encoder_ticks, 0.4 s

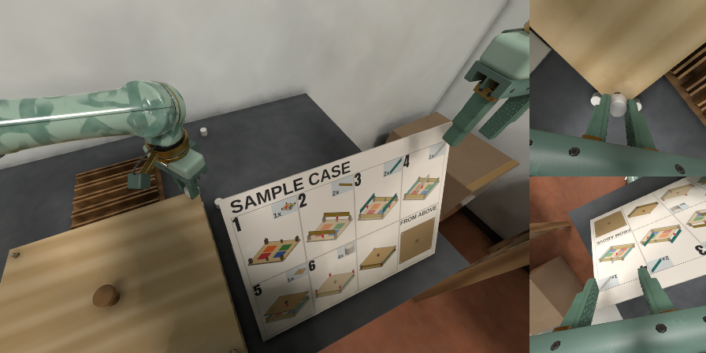R joints 148 60 -120 117 154 -113 75, 404 -291 307, -1 -1 -100, -24 97 0, 52. L joints 94 42 -93 112 116 -103 70, 450 168 103, 0 0 -100, 54 84 0, 20. Torso joints 288. Base. Head 0 52. Camera 162 0 516, 62 0 -79, 0 -100 0
3734,2730,685,3385,3797,758,2905,52,3114,2524,985,3324,3363,877,2850,20,288,0,0,2048,2047,2639

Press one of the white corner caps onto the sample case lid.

3734,2730,685,3385,3797,758,2905,52,3109,2523,984,3323,3357,881,2848,0,288,0,0,2048,2047,2639
